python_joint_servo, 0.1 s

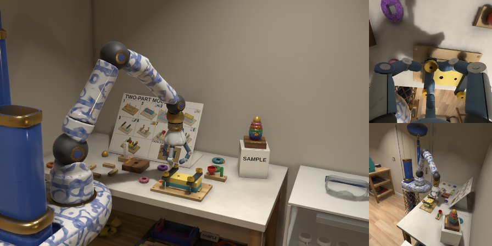R joints 27 23 -2 110 1 46 82, 438 -208 81, 1 -1 -100, -37 -93 0, 37, tips 0 -27 132, 23 13 132, -22 13 132. Torso joints 533. Base. Camera -926 -797 708, 89 36 -29, 39 -92 4
arm.servo_j([0.476, 0.406, -0.035, 1.921, 0.020, 0.799, 1.427])
arm.gripper.move(0.037)
arm.move_thumb(0.000, -0.027, 0.132)
arm.move_index(0.023, 0.013, 0.132)
arm.move_middle(-0.022, 0.013, 0.132)
torso.move(0.533)
base.move(0.000, 0.000, 0.000)

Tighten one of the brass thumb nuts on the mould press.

arm.servo_j([0.556, 0.318, 0.041, 2.020, -0.019, 0.715, 1.043])
arm.gripper.move(0.038)
arm.move_thumb(0.000, -0.028, 0.132)
arm.move_index(0.024, 0.013, 0.132)
arm.move_middle(-0.024, 0.014, 0.132)
